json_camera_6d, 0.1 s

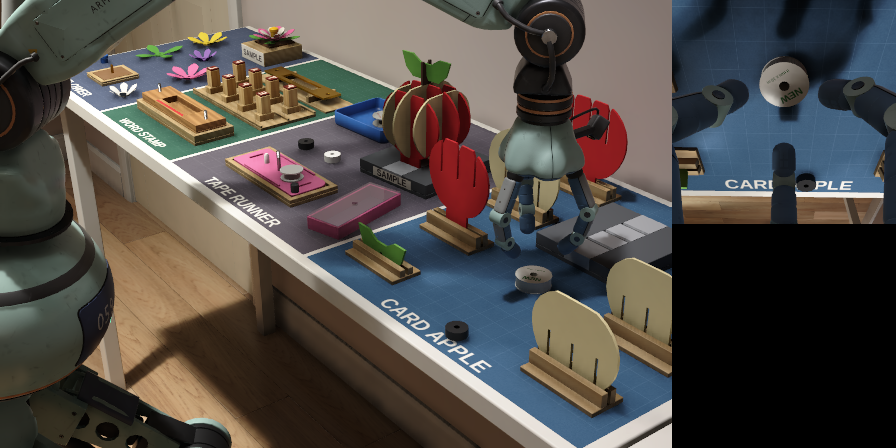R 232 15 1169, 3 89 45, 8 45 -89, 53, tips 0 -35 146, 30 17 146, -30 17 147. Base. Camera 613, -4 -89 -45
{"arm": {"position": [0.232, 0.015, 1.169], "rotation": [0.996, -0.065, 0.062, 0.085, 0.446, -0.891], "gripper": 0.053, "thumb": [0.000, -0.035, 0.146], "index": [0.030, 0.017, 0.146], "middle": [-0.030, 0.017, 0.147]}, "base": [0.000, 0.000, 0.000]}

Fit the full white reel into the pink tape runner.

{"arm": {"position": [0.234, 0.035, 1.179], "rotation": [0.996, -0.064, 0.063, 0.085, 0.447, -0.891], "gripper": 0.056, "thumb": [0.000, -0.036, 0.146], "index": [0.031, 0.019, 0.146], "middle": [-0.032, 0.018, 0.147]}, "base": [0.000, 0.000, 0.000]}
